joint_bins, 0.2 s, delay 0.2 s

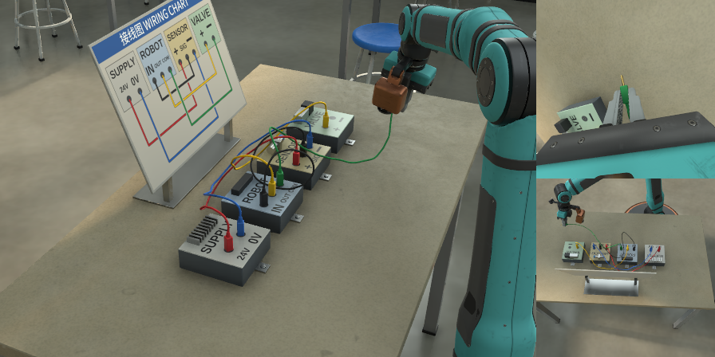R joints 60 6 101 4 59 -146, 424 -597 92, 17 -18 -97, -98 8 -18, 12. Camera 40 865 835, 38 -75 -54, -89 -45 1

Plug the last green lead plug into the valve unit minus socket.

131 131 121 147 142 141 0
